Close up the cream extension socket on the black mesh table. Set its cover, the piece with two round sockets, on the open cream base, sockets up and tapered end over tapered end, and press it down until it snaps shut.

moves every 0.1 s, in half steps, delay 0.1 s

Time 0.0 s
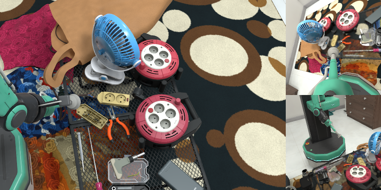C559 R484718367544574552534540415040e432591335

hold
R498500499
R495504501497496501500
R487508506496490502500
R479514508492484505500
R471520511488478505500
R466524510485472505500
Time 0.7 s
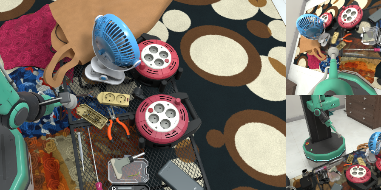C559 R481720369539576552538538416040e433591336

R460528509480466507500e508504514
R457532502475460506500e506504517
R459532495475456504500e508504518
R463534488471454502500e511506520
R472534481466450499500e511506525
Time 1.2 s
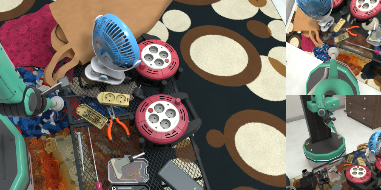C559 R471728370519587546563525426040e435592340

R484532476464446495500e510506527
R497526473464444490500e509506528
R513522473464444486500e508504530
R529516478466442480500e507504532
R545510487468440476500e507506532
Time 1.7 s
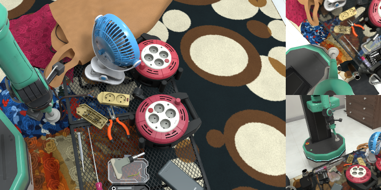C559 R468735364508597521592501461040e438594347

R557502498471440474500e504506533
R566496513476442470500
R569490529480444467500
R570484543484444468500
R566480557488446470500
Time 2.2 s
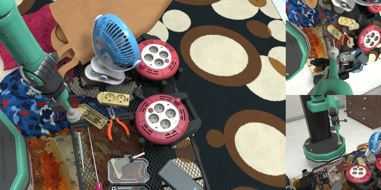C559 R485736367529596505593470522040e438596355

R558478564492452470500
R547478570496456472500
R537476571498460476500
R528478567500464479500
R520480561501470482500
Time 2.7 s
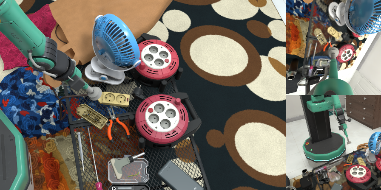C559 R498731383547587514569454556040e432600360

R512484551502476485500
R507488539503482490500
R502492524503488495500
hold
hold
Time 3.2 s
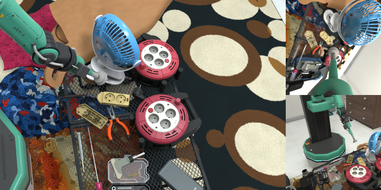C559 R501727395553581525550447568040e429603361

R501500498500500500500
hold
hold
R498504499e500506500
R498518499e500520500
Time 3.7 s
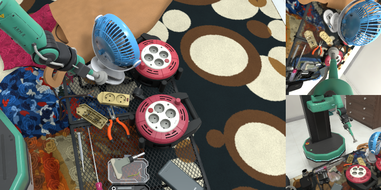C559 R501727396553581525550447568040e429603361

R498536499e502536501
R499548497e503548502
R501550498e503550502
R501548498e502548501
R500542500e498544499
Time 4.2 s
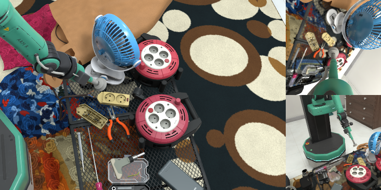C559 R501737395553581525550447568040e430612362

R498534499e495538497
R498518499e495524497
hold
hold
hold
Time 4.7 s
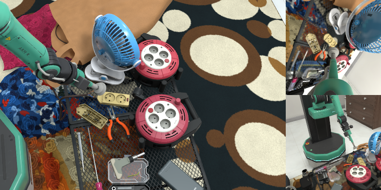C559 R501744396553581525550446568040e429620361

hold
R501500498
R503504502498498503500
R506508506495496509500
R512516512489494515500
R517522515486492520500
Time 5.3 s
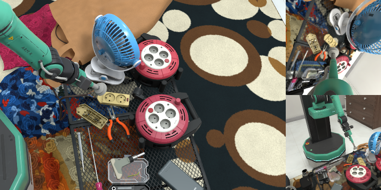C559 R502745396550583524551449570040e430621362

R517520515487492518500
R513516510489492515500
R508514507490494513500
R507512509493494512500
R510518511491492516500
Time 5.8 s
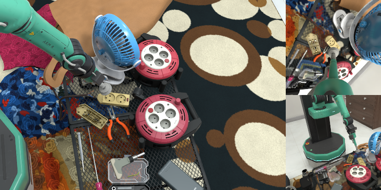C559 R506750399537591518552464578040e437626366

R513526513485490521500
R514532515483488525500
R514536515484486528500
R512538512484486528500
R509538508485488526500
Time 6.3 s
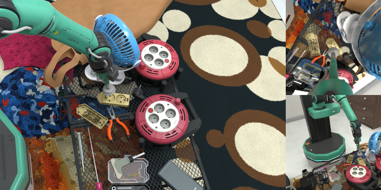C559 R509758403515599507549486586040e446637371

R504538505491490520500
R500534500496496511500
R498524496
R498514499
R500506500
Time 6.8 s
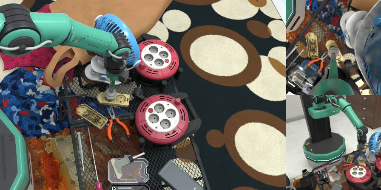C559 R511767404499600500544500590040e452654375

R498502499
hold
hold
hold
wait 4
R498504499500498500500
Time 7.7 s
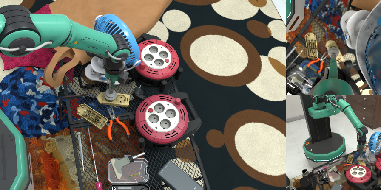C559 R511768404500600500544500590040e452654375

R498510499500498500460
R498516499
R498516499
R498514499
R500510500
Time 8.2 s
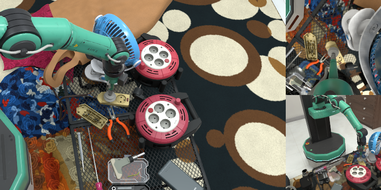C559 R510772404500600500544500590000e452657375

R498508499
R500504500
R502502501
R501504498
R501508498
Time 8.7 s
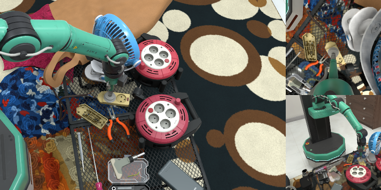C559 R510773404500600500544500590000e453659375

hold
R500504500
hold
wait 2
R500490500
R499476497
